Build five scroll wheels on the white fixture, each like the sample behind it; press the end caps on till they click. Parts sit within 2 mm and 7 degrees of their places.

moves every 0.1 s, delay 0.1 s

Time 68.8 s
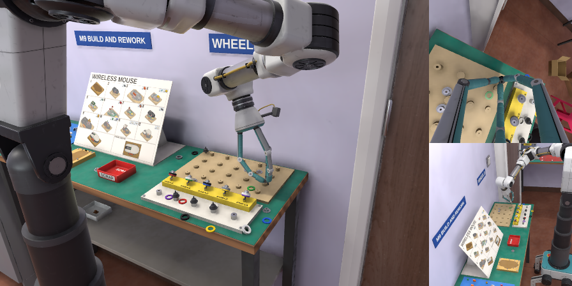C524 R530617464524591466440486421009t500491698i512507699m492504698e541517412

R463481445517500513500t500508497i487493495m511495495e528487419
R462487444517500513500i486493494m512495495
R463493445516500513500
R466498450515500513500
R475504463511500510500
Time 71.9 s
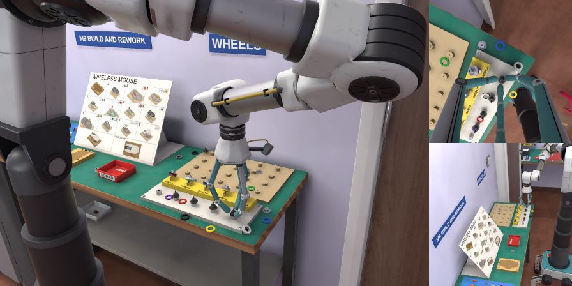C524 R507624436499600502442501419019t500485698i516510699m487507699e550516362

Rt500498501
hold
Rt500499500m499501500
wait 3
R496490498500505500500t500499500i501500500m499501500
R493481496500512500500
R487479493500524500500t500499500
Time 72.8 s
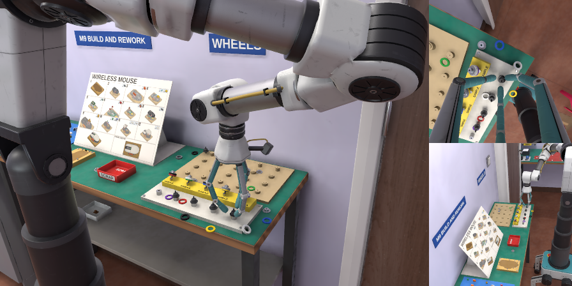C524 R507622436499600502440501420025t500481699i516509699m483510700e550516362

R482485490499533500500
R477491487499540500500e498505495
R475495487499542500500
R474499486499543500500
R475502487499542500500
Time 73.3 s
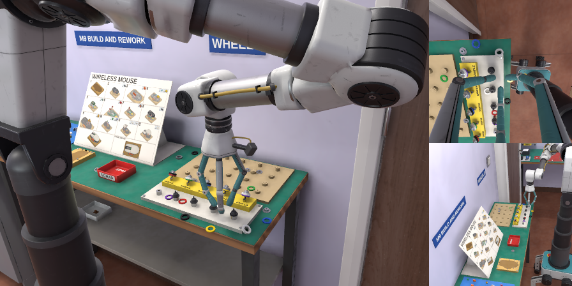C524 R499617432500600501408500460026t500480699i517510699m483510700e549517360

R480507489499534500500
R486512493500524499500
R492513496500513499500
R496511498500506500500
R498506499
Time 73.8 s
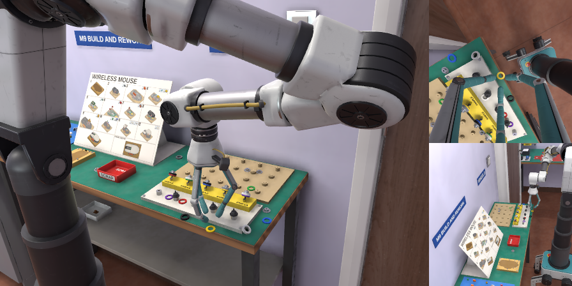C524 R492621428501600500400501499026t500480699i517510699m483510700e547524360

hold
hold
hold
R499506500
R499512499
R499516499
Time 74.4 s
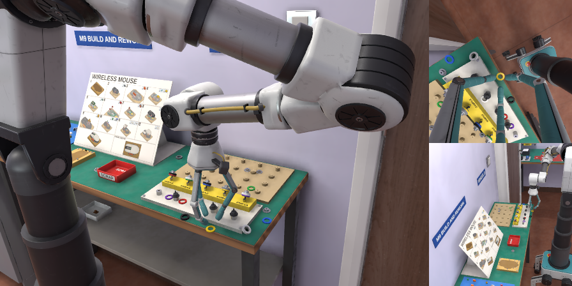C524 R492623428500600500400500500026t500480699i517510699m483510700e546525360

R499515499
R499512500
R499509500
hold
hold
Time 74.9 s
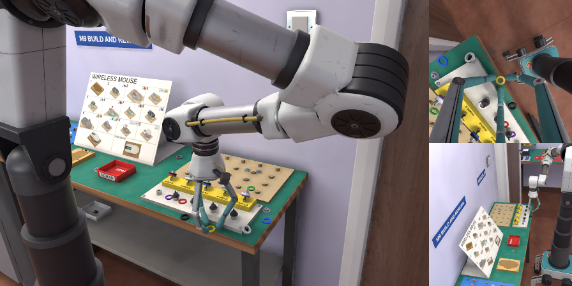C524 R492629428500600500400500500026t500480699i517510699m483510700e545527360

hold
Rt500505500i496498500m504497500
hold
Rt500505500i496498500
Rt500505500i496498500m504498500
Rt500505500i496498500m504498500
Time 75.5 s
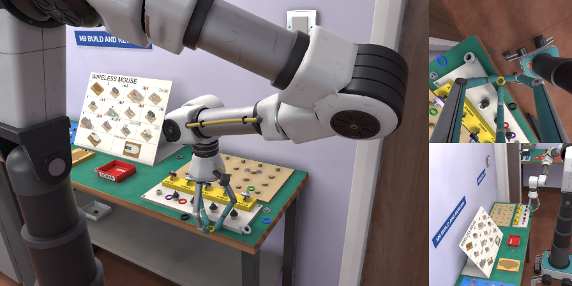C524 R492630428500600501400500500017t500486700i513508700m486508700e545528360

Rt500501500i499499500m501500500
Rt500504499i494497498m505497498
Rt500508497i489494496m511494496
hold
Rt500507497i490494496m511494496
Rt500508497i488493496m512493496
Rt500510497i487492495m513492495
Ri486492495m514492495
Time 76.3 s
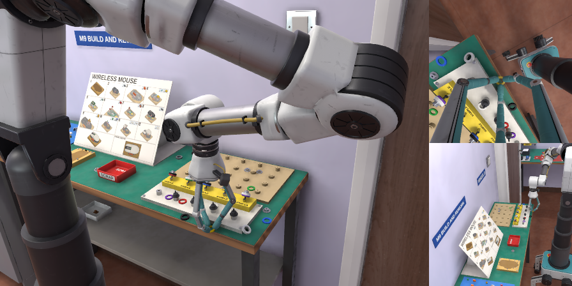C524 R492629428500600500400500500011t500489699i510506699m489506699e545528360

hold
R499499500
R499490501
R499479503
R499466511
R499458521
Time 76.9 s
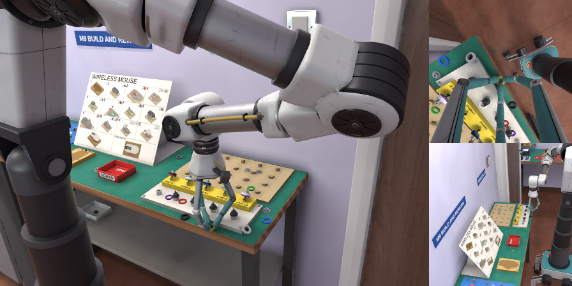C524 R493627428500600500400500500011t500490699i510506699m489506699e546527360

R501461532e506486525
R502469538
R501484533
R500497523
R500505511
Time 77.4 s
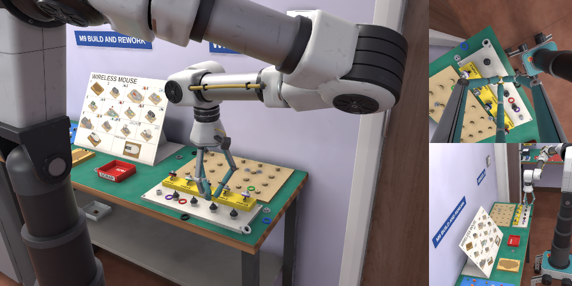C524 R494613441500600500400500500011t500490699i510506699m489507699e548522370

R499507504
R499505501
hold
hold
hold
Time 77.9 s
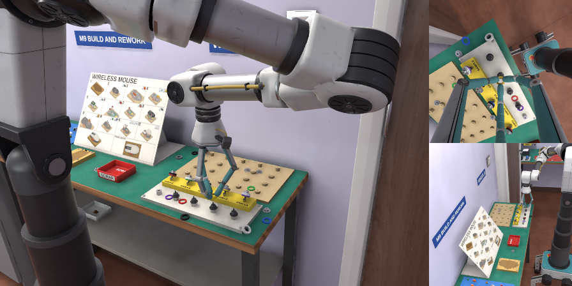C524 R494615444500600500400500500011t500490699i510506699m489507699e548524372

R499504499
R499509498
R499512498
R499512499
R498510500
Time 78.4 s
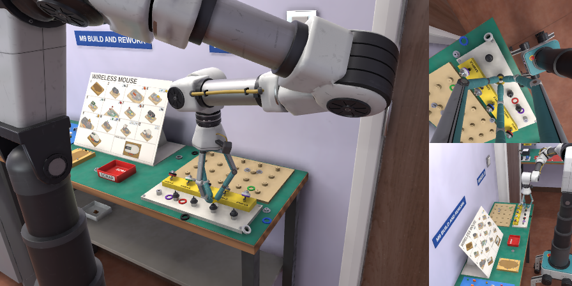C524 R494619443500600500400500500011t500490699i510506699m489507699e547525372

R498508500
R499506500
R499505500
R499504500
R499503500
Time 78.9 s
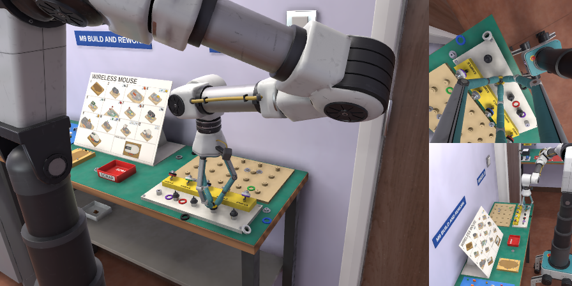C524 R494622443500600500400500500011t500490699i510506699m489507699e546527372

Rt500506498i491494496m510494496
Rt500499499i498499498m502499498
R498499499t500494500i504502500m497502500
Rt500494501i505503501
Rt500495501i505503501m496503501
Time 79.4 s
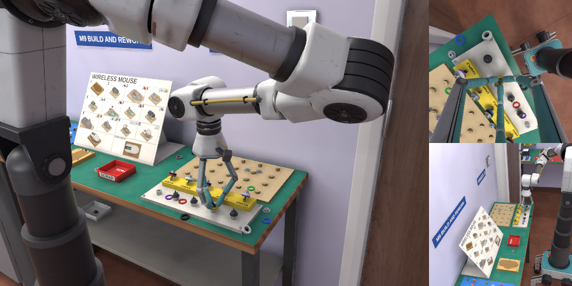C524 R494623443500600500400500500014t500486699i511507699m488507699e546527372

Rm498501501
hold
hold
R499488500t500497500i502501500m498501500
R501477502
R511472513
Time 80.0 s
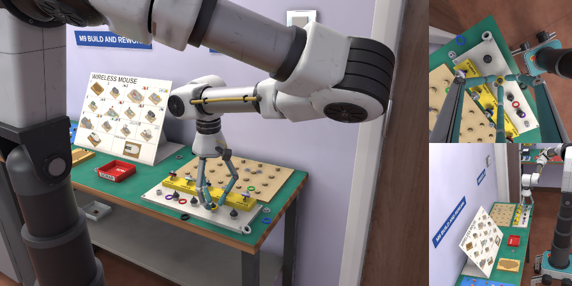C524 R494621443500600500400500500024t500481699i516509700m484509700e546527372

R522475526
R532483537499500500500
R538489543
R540495545e502488521
R540500544e500492522
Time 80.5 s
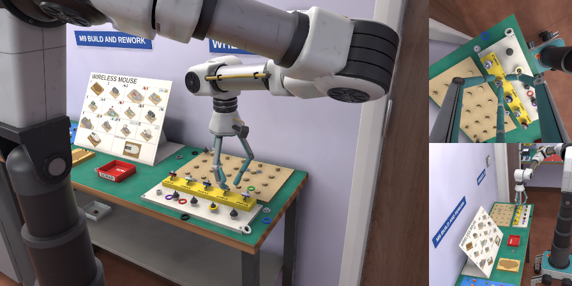C524 R506613455500600500400500500026t500480699i517510700m483510700e548521376

R537505542e499495521
R532509536
R522513524
R511514513
R503513504
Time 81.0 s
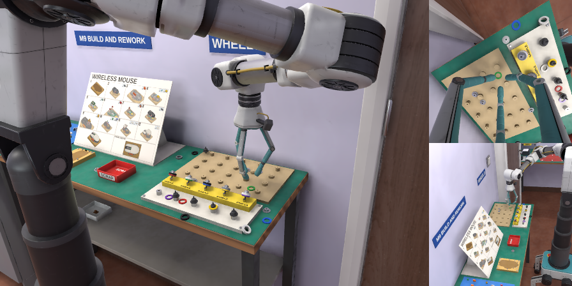C524 R521617470499600499400499500026t500480699i517510700m483510700e548519386

R500510501
hold
hold
hold
hold
R499505499
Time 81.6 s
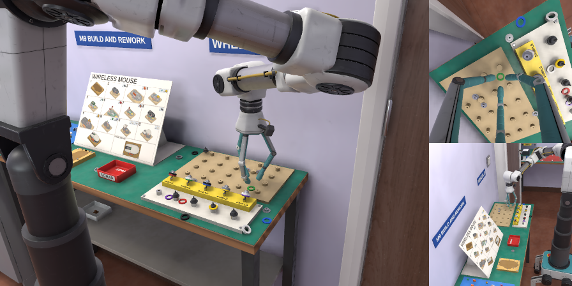C524 R522620471500600500400500500026t500480699i517510700m483510700e547521387

R499512500500501499500
R498516500
R498516500
R499512500
R499508500
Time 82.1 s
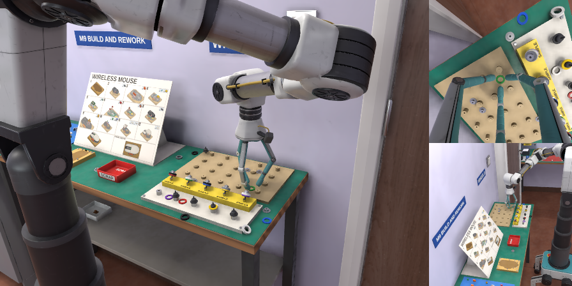C524 R522626471500600499400500501026t500480699i517510700m483510700e546524388

hold
R498501499
hold
Rt500505500i496497500m504497500
hold
Rt500505500i496498500m505498500
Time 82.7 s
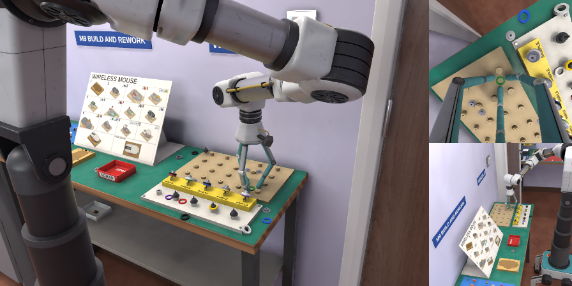C524 R522628471500600500400500501025t500481699i517509700m483509700e546525388

Rt500505500i495498500m505498500
Rt500505500i495498500m505498500
Rt500505500i500499500m505497500
Rt500505500i501500500m501499499
Rt500501500
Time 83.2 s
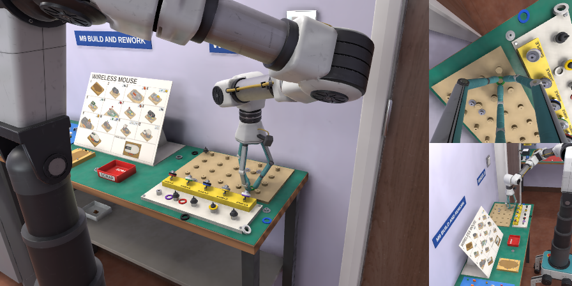C524 R522627471501600500400501501013t500490700i512507700m487507700e546525388

Rt500504498i493496498m507496497
Rt500507497i488493496m512493496
Rt500510496i484491494m516491494
hold
R499501500
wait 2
R497490499
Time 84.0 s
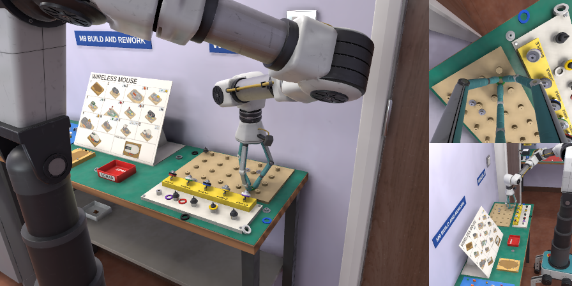C524 R522627471500600500400500501010t500490699i510506699m488506699e546525388

R493479498
R480468495t500509497i488493495m513493495
R465465491
R451469488
R442474486e499499507
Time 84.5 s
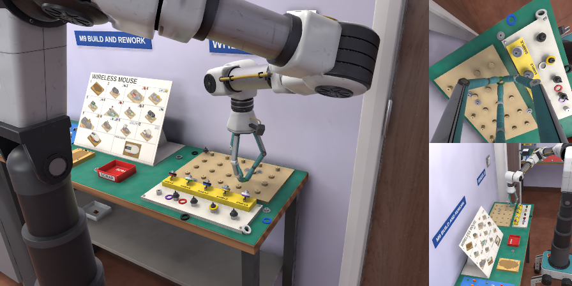C524 R514618469501600500400501501010t500490699i510506699m488507699e547522387

R437481485e496503512
R435485484
R434490484
R435494484
R438498485
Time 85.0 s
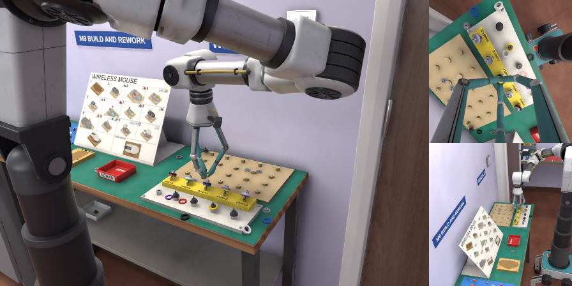C524 R487611464501600500400501501010t500490699i510506699m488507699e544525393

R443502486
R457508489
R472511493
R487512496
R495510499
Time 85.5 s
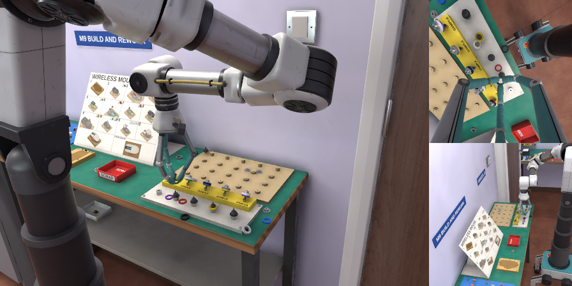C524 R468613460501600500400501501010t500490699i510506699m488507699e538533402

R498506499
hold
hold
hold
R499504499
R500509498
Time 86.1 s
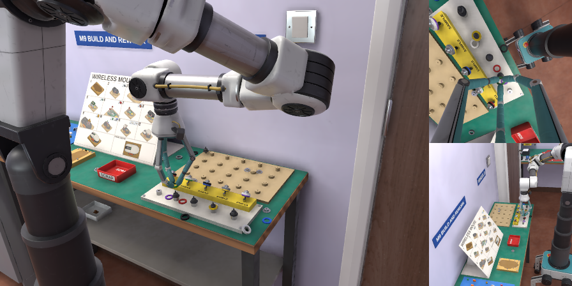C524 R468616460501600500400501501010t500490699i510506699m488507699e537535402

R500512498
R500512499
R499510500
R498508500
R498506500
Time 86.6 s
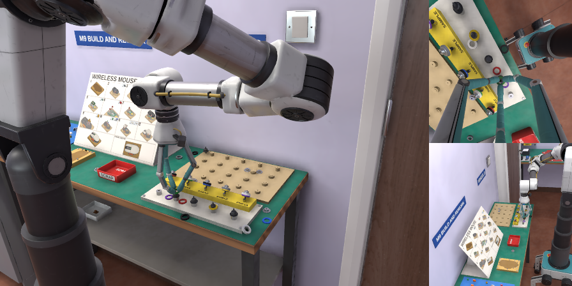C524 R468621459501600500400501501010t500490699i510506699m488507699e536537401

R499505500
R499504500
R499503500
Rt500505498i492495497m509495497
Rt500498500i499499499m503499499
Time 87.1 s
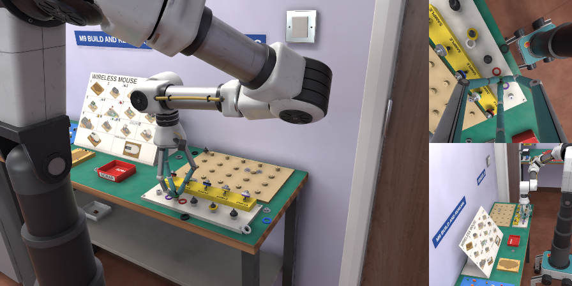C524 R468623459500600500400500501010t500490699i510506699m488507699e535538400

Rt500494500i504502500m498502500
Rt500493500i504503500m497502500
Ri505503501m496502501
Ri502501500
Rm499500500
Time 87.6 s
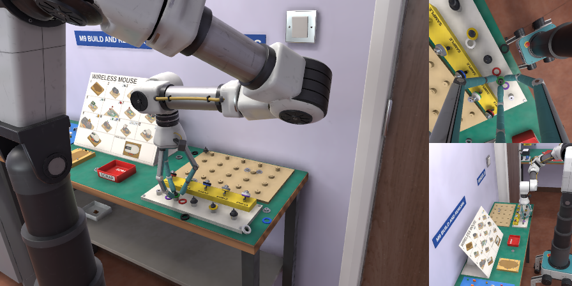C524 R468623459501600500400501501021t500483699i515508700m485508700e535538400

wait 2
R498491500501497500500t500499501i501501500m499501500
R497483500501494501500
R496480501501488501500
R494484502501483501500
R493489503501479501500
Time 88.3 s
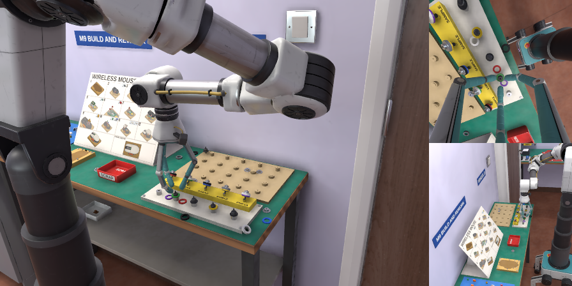C524 R467618460500600501400500492023t500482700i516509699m484509700e537536401

R492493504501478501500
R492495503501478501500
R492496504501478501500
R492498503501478501500
R493501503502479501500
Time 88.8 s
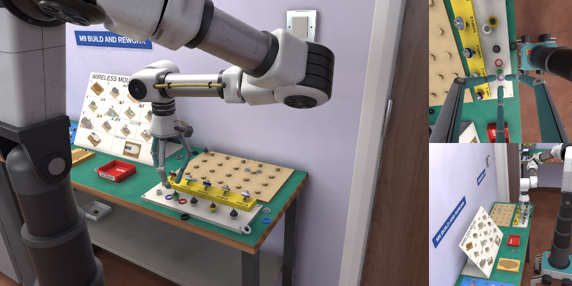C524 R464616461497600502408498461024t500482700i516509699m484509700e537532404

R495506502502483501500
R496510502501489501500
R497511501500494500500
R497509500
R498505500
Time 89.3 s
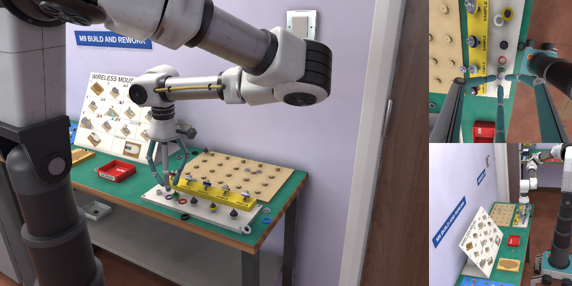C524 R463619463496600503418498443024t500482700i516509699m484509700e537531406

hold
R499500500
hold
hold
R497505500502495497500
R496511499503491495500
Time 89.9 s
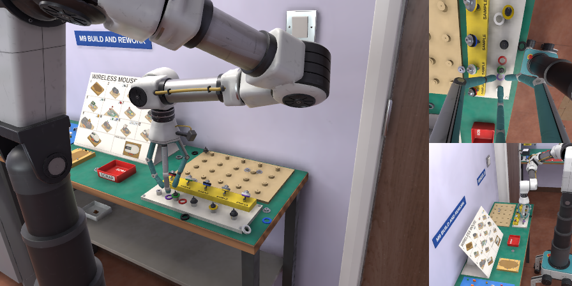C524 R463620463496600503418499443024t500482700i516509699m484509700e537532406

R496516499503492495500
R498516500
R498513500
R498509500
hold
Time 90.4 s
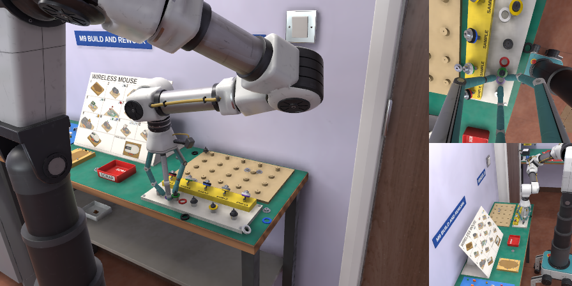C524 R462626463501600506423504436024t500482700i516509699m484509700e534535407

hold
Rt500504500i498499501m503499500
Rt500506500i497498501m504497500
Rt500506500m504497500
Rt500506499i496498500m504497500
Rt500506499i500501500m505498500
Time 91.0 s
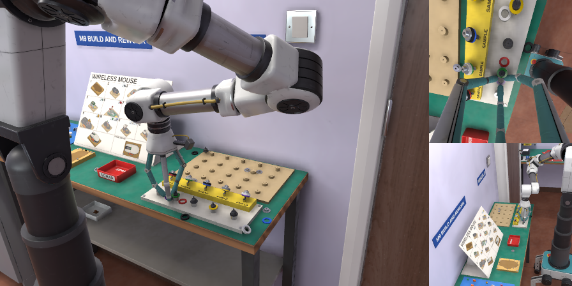C524 R462627463501600505423504436016t500487700i514507699m487507700e534535407

Rt500506500m505498500
Rt500499500m505497499
Rt500499500m506496499
Rt500503499i498499500m503498499
Rt500508498i493496498m507496497
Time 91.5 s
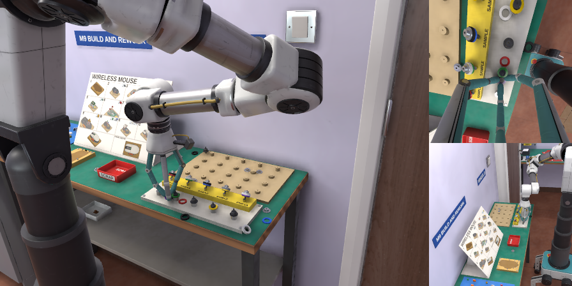C524 R462627463501600506423504436012t500490699i515508699m491505700e534535407

Rt500512496i487493496m512493495
Rt500513495i485492494m515492493
hold
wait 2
R497500499e502497501
R497500500
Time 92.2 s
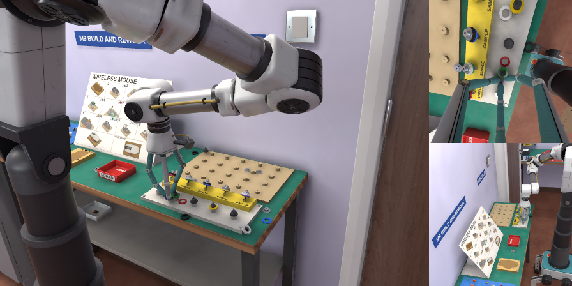C524 R462627463501600506423504436010t500492699i514507699m491506700e534535407

R496497500
R497488499
R500475498t500511497i488493496m513492495
R510464493t500509497i490495497m510493496
R521460487499500500500
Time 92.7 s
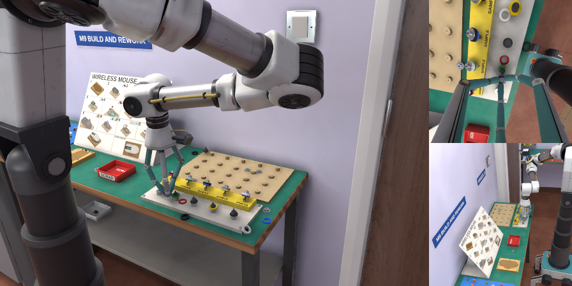C524 R462622463501600506423504436010t500493699i514508699m491505700e535533409

R535466479498500500500
R547475473
R554483469498500500500
R557489468498500500500
R557493468498500500500
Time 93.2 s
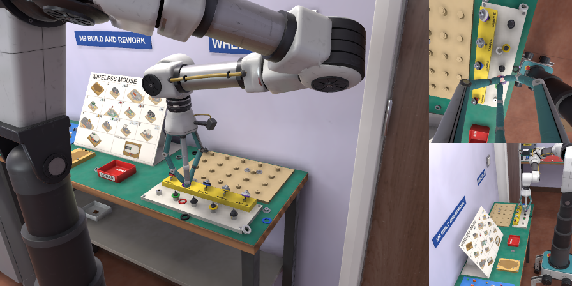C524 R479610452500600504423503436010t500493699i514509700m490504700e546522393

R557497468497500500500
R554502469
R550506472
R537510479
R523513487499500499500
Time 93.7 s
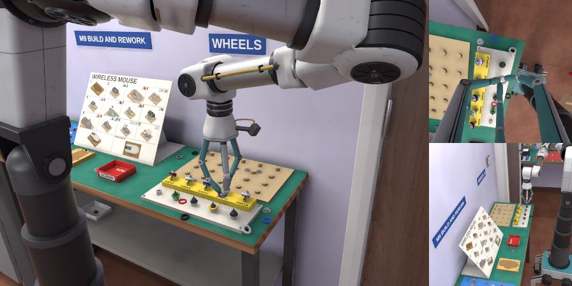C524 R503611438500600501423501436010t500493699i514509700m490504700e551512367

R510512494
R503510498
R500506499
hold
R499500499500500500500
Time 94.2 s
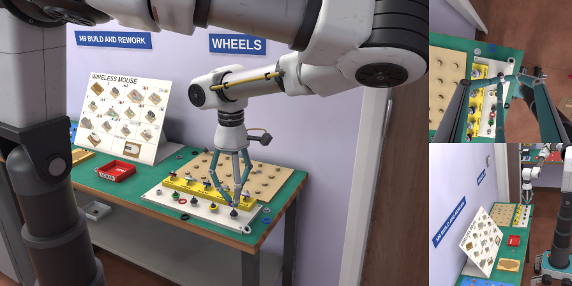C524 R507615435500600500423500436010t500493699i514509700m490504700e551511362

hold
hold
hold
R499503503
R499508504e500500505
R499511504
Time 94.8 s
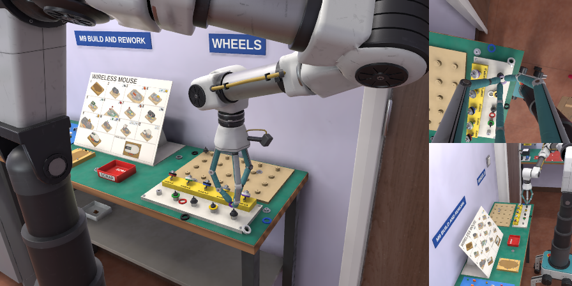C524 R507616435500600500423500436010t500493699i514509700m490504700e551512362

R499511502
R498510500
R498508500
R499506500
R499505500
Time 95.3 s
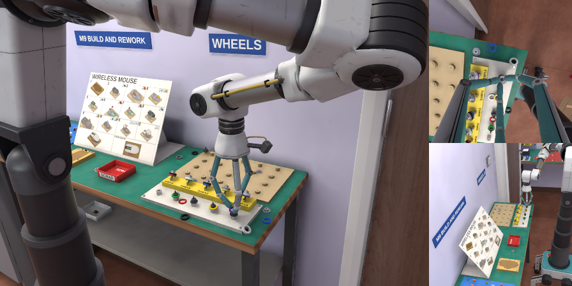C524 R507621436500600500423500436010t500493699i514509700m490504700e551513364

R499504500
R499503500
Rt500502498i493495497m507498497
Rt500494500i498498499m499502499
Rt500488501i502500500m494505500
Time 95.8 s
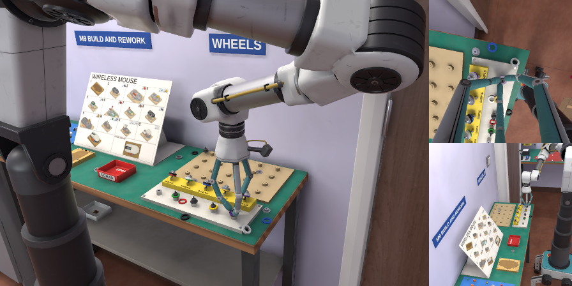C524 R508623437500600500423500436010t500493699i514509700m490504700e550514365

Rt500488501i502502500m493506500
Rm494504501
Rt500498500
hold
hold
Rm501500500
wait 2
R497488504t500498500i502501500m498501500
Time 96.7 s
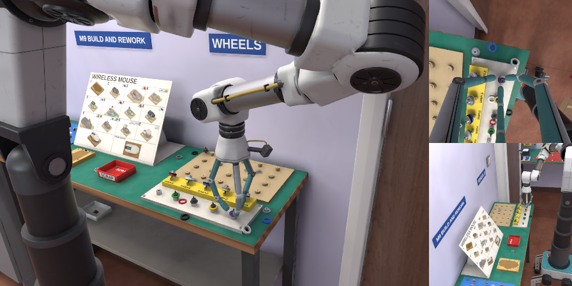C524 R508623437500600500423500436025t500481699i516510699m484510700e550514365

R495478511501501500500
R491473528502504500500t500499500
R486476545503506500500
R483482558503507500500
R481486564503507500500
